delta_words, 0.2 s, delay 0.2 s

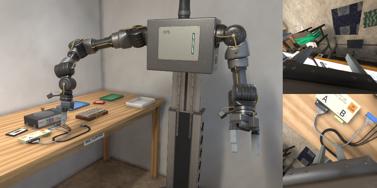R -421 429 1177, -14 98 -15, -36 9 93, 32. L 364 365 731, -9 87 -48, 83 33 46, 110. Base. Camera 520, 0 22 97, 100 -1 0

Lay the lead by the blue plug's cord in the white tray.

R right 22 down 15 near 49 tipaway 9 ccw 16 tipright 6 L right 0 tipaway 0 B500500500
